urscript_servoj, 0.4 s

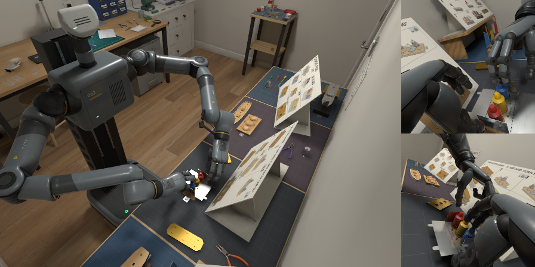R joints 47 64 -54 110 107 -28 -18, 569 -51 870, 0 49 -87, 55 73 41, 60, tips 17 9 124, 27 85 125, 6 85 124, -13 40 66. L joints 64 60 -66 98 105 -33 -4, 630 52 886, -7 -40 -91, -68 69 -25, 59, tips 17 -9 124, 27 -85 125, 6 -85 124, -13 -40 66. Torso joints 568. Base. Camera 917 -446 1658, -40 59 -70, 81 59 3
servoj([0.8245, 1.1249, -0.9452, 1.9223, 1.8648, -0.4883, -0.3203]) # right
rq_move(97) # right
set_thumb([0.017, 0.009, 0.124]) # right
set_index([0.027, 0.085, 0.125]) # right
set_middle([0.006, 0.085, 0.124]) # right
set_ring([-0.013, 0.040, 0.066]) # right
servoj([1.1177, 1.0426, -1.1463, 1.7033, 1.8269, -0.5786, -0.0653]) # left
rq_move(97) # left
set_thumb([0.017, -0.009, 0.124]) # left
set_index([0.027, -0.085, 0.125]) # left
set_middle([0.006, -0.085, 0.124]) # left
set_ring([-0.013, -0.040, 0.066]) # left
set_torso([0.568])
set_base([0.000, 0.000, 0.0000])

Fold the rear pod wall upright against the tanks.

servoj([0.8288, 1.1234, -0.9491, 1.9189, 1.8647, -0.4960, -0.3153]) # right
rq_move(99) # right
set_middle([0.006, 0.083, 0.125]) # right
servoj([1.3062, 0.9677, -1.3066, 1.6136, 1.7226, -0.7567, 0.2271]) # left
rq_move(96) # left
set_thumb([0.017, -0.009, 0.123]) # left
set_ring([-0.013, -0.040, 0.067]) # left
set_torso([0.567])
set_base([0.000, 0.000, -0.0002])
